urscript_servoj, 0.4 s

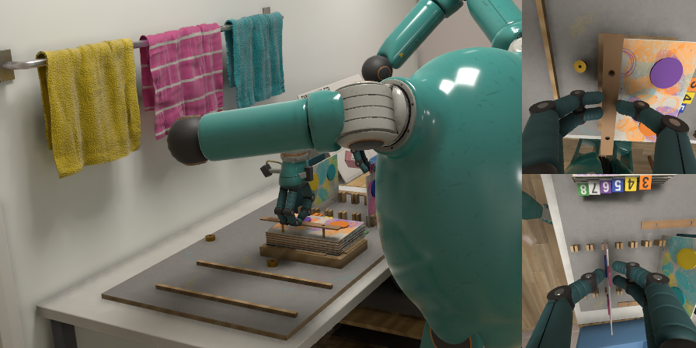R joints 130 54 -126 120 -73 45 -127, 392 -137 159, 8 4 -100, 93 35 9, 9, tips 0 -14 145, 12 13 147, -12 12 146. L joints 75 55 -70 123 -100 88 13, 353 136 95, 0 1 -100, 35 -94 -1, 15, tips 0 17 130, 12 -15 131, -12 -15 131. Torso joints 484. Base. Camera -927 1153 655, 78 -57 -26, -60 -80 -7
servoj([2.2615, 0.9494, -2.2060, 2.1008, -1.2784, 0.7886, -2.2133]) # right
rq_move(236) # right
set_thumb([0.000, -0.014, 0.145]) # right
set_index([0.012, 0.013, 0.147]) # right
set_middle([-0.012, 0.012, 0.146]) # right
servoj([1.3061, 0.9646, -1.2216, 2.1492, -1.7463, 1.5301, 0.2306]) # left
rq_move(226) # left
set_thumb([0.000, 0.017, 0.130]) # left
set_index([0.012, -0.015, 0.131]) # left
set_middle([-0.012, -0.015, 0.131]) # left
set_torso([0.484])
set_base([0.000, 0.000, 0.0000])

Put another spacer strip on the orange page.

servoj([2.2524, 0.9448, -2.2108, 2.1015, -1.2929, 0.7787, -2.2040]) # right
set_thumb([0.000, -0.014, 0.146]) # right
servoj([1.2938, 0.9613, -1.2300, 2.1469, -1.7642, 1.5208, 0.2293]) # left
rq_move(255) # left
set_thumb([0.000, 0.012, 0.127]) # left
set_index([0.012, -0.011, 0.129]) # left
set_middle([-0.012, -0.010, 0.128]) # left
set_base([0.000, 0.000, -0.0001])
